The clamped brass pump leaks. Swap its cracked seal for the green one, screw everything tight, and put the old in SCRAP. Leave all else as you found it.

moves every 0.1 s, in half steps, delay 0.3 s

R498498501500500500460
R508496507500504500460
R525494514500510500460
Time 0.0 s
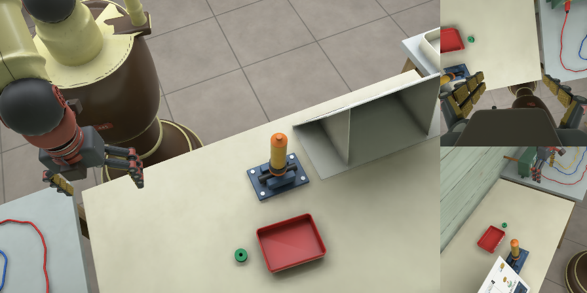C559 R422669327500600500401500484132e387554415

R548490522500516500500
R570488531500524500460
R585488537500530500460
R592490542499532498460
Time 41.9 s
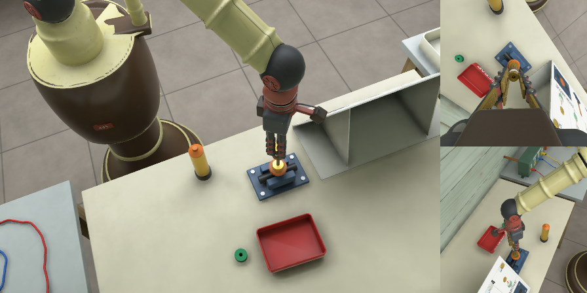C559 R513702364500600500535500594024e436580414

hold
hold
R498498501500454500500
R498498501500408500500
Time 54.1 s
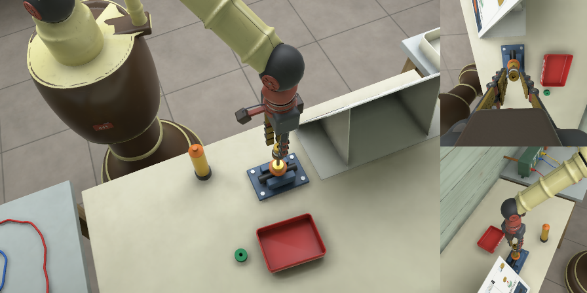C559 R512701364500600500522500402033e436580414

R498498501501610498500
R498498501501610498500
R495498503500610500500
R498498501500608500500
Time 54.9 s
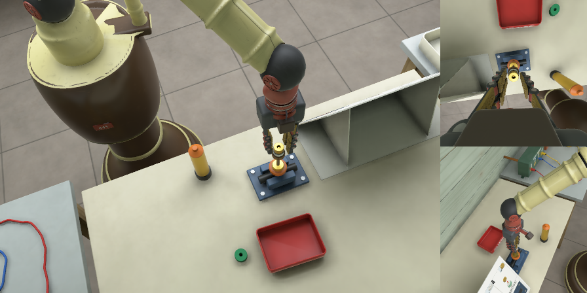C559 R513701364500600500403500477033e436580414

R498498501499610498500
R498498501500608500500
R498498501500608500500
R498498501501610498486
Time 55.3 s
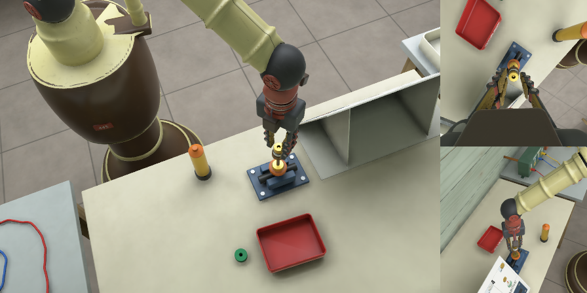C559 R513701364500600500424500565033e436580414

R497498503501610498500
R498498501500602500500
R499498502500562500500
R499498502500522500500
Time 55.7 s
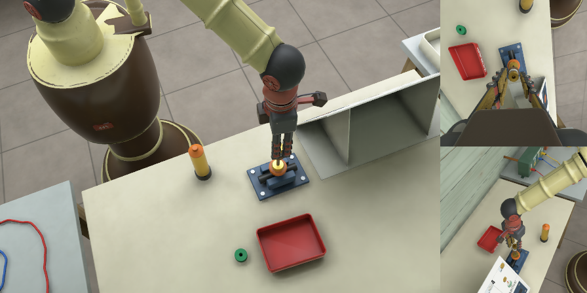C559 R512701364500600500497500600033e436580414

hold
hold
R498498501498498499493
R498498501498498499504
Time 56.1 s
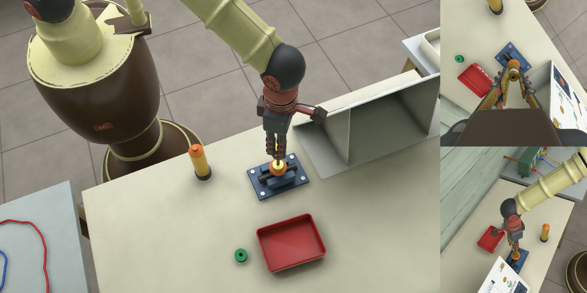C559 R513701364500600500535500594024e436580414

R498498501500500500500
hold
hold
R498498501500454500500
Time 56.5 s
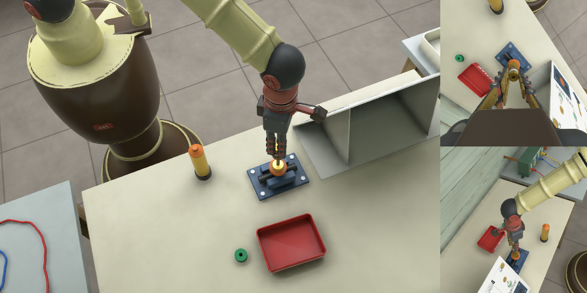C559 R513701364500600500534500594024e436580414

R498498501500408500500
R498498501500392500500
R498498501500390500500
R498498501500390500500
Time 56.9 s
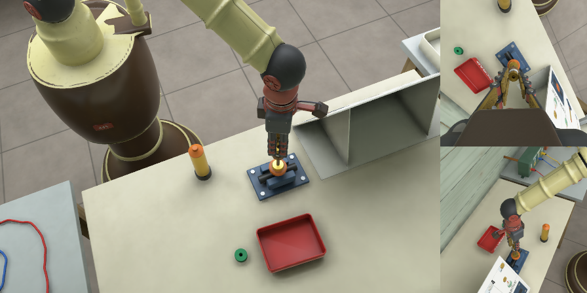C559 R513701364500600500511500599023e436580414

R498498501500392500500
R498498501500392500500
R498498501500390500500
R498498501500390500500
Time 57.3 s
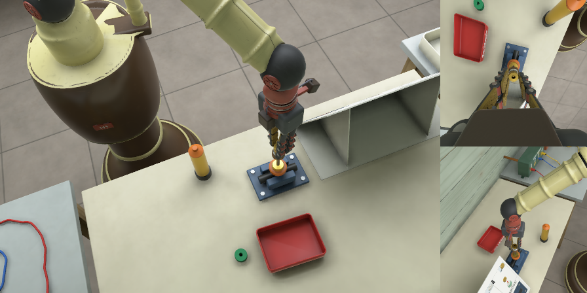C559 R513701364500600500434500575023e436580414

R498498501500390500500
R498498501500390500500
R498498501500390500500
R498498501500390500500
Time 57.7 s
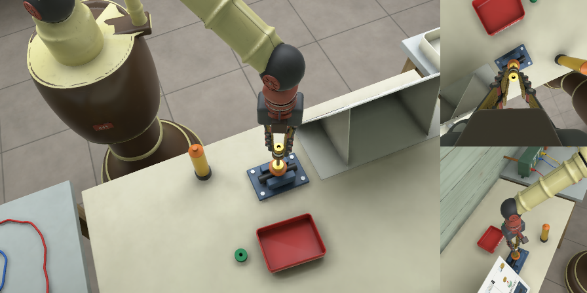C559 R513701364500600500400500502023e436580414

R498498501499390502500
R497498503499392502500
R497498503500392500500
R497498503500390500500
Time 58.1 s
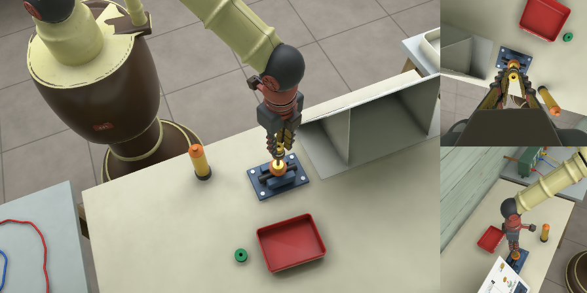C559 R513701364500600500431500427023e436580414

R497498503500390500500
R497498503500390500500
R497498503500390500500
R497498503500390500500
